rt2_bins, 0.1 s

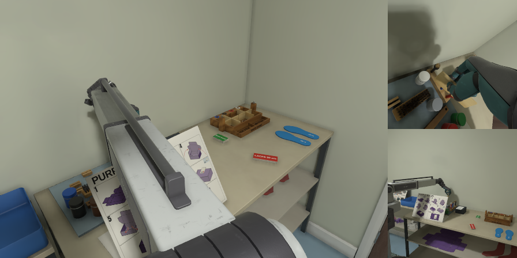R 816 -318 209, -2 -7 -100, 43 -90 6, 0, tips 17 44 118, 22 59 122, 4 58 121, -9 31 79, -18 32 71. Base. Camera -48 121 675, 65 -61 -46, -69 -72 -2

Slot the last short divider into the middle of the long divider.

0 128 128 128 128 128 128 255 128 128 128 128 128 128 128 128 128 128 128 128 128 128 128 128 104 128
